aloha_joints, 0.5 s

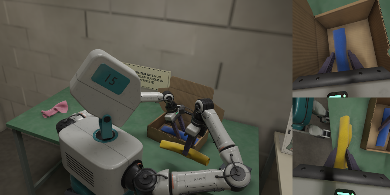R joints 108 55 -75 109 -64 107 -33, 382 -221 158, -1 15 -99, 100 7 0, 36. L joints 98 4 -97 48 -72 68 -46, 637 -46 29, 19 -36 -91, -98 -7 -17, 54. Torso joints 214. Camera -457 -604 901, 70 54 -47, 63 -77 5
[1.708, 0.066, -1.689, 0.839, -1.253, 1.184, -0.796, 0.42, 1.888, 0.960, -1.305, 1.894, -1.111, 1.869, -0.570, 0.28, 0.214]

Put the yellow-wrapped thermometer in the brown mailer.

[1.760, 0.076, -1.668, 0.850, -1.237, 1.234, -0.781, 0.42, 1.889, 0.959, -1.304, 1.893, -1.109, 1.871, -0.570, 0.25, 0.214]
